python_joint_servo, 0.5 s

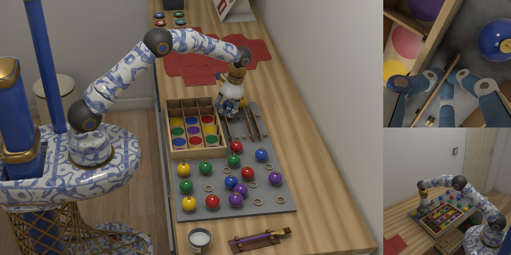R joints -20 47 -5 71 7 72 13, 565 165 49, -18 0 -98, 98 0 -18, 3, tips 0 -13 147, 6 4 148, -8 4 147. Torso joints 499. Base. Camera 254 -1313 1191, 9 77 -63, 99 -12 0
arm.servo_j([-0.343, 0.813, -0.090, 1.244, 0.124, 1.259, 0.231])
arm.gripper.move(0.003)
arm.move_thumb(0.000, -0.013, 0.147)
arm.move_index(0.006, 0.004, 0.148)
arm.move_middle(-0.008, 0.004, 0.147)
torso.move(0.499)
base.move(0.000, 0.000, 0.000)

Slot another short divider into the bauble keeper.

arm.servo_j([-0.343, 0.764, -0.087, 1.232, 0.111, 1.318, 0.212])
arm.gripper.move(0.000)
arm.move_thumb(0.000, 0.001, 0.141)
arm.move_index(-0.008, -0.004, 0.138)
arm.move_middle(0.006, -0.003, 0.138)
